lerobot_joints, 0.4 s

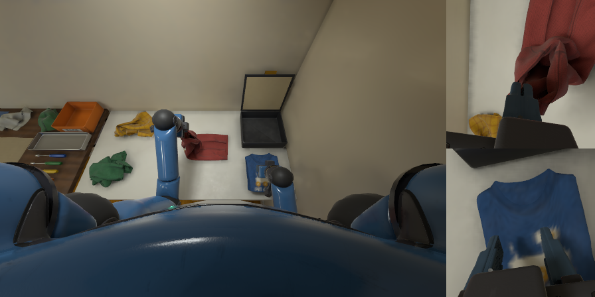R joints -5 -31 139 -3 -81 5, 344 -201 106, 47 0 -88, 0 -100 0, 50. L joints -3 6 127 1 -107 -88, 510 193 202, 44 -3 -90, -90 0 -44, 2. Torso joints 685. Base. Head 0 63. Camera 93 0 811, 46 0 -89, 0 -100 0
{"right_j1.pos": -5.2, "right_j2.pos": -30.6, "right_j3.pos": 139.1, "right_j4.pos": -2.5, "right_j5.pos": -80.6, "right_j6.pos": 5.1, "right_grip.pos": 53, "left_j1.pos": -2.6, "left_j2.pos": 5.8, "left_j3.pos": 127.2, "left_j4.pos": 0.8, "left_j5.pos": -106.5, "left_j6.pos": -87.6, "left_grip.pos": 2, "t1.pos": 685.3, "forward.pos": 0.0, "left.pos": 0.0, "turn_left.pos": 0.0, "pan.pos": 0.1, "tilt.pos": 62.9}

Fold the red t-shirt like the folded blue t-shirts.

{"right_j1.pos": -5.2, "right_j2.pos": -30.6, "right_j3.pos": 139.1, "right_j4.pos": -2.6, "right_j5.pos": -80.6, "right_j6.pos": 5.2, "right_grip.pos": 53, "left_j1.pos": 1.9, "left_j2.pos": 5.6, "left_j3.pos": 127.9, "left_j4.pos": 6.0, "left_j5.pos": -106.3, "left_j6.pos": -90.4, "left_grip.pos": 1, "t1.pos": 685.3, "forward.pos": 0.0, "left.pos": 0.0, "turn_left.pos": 0.0, "pan.pos": 0.1, "tilt.pos": 62.9}
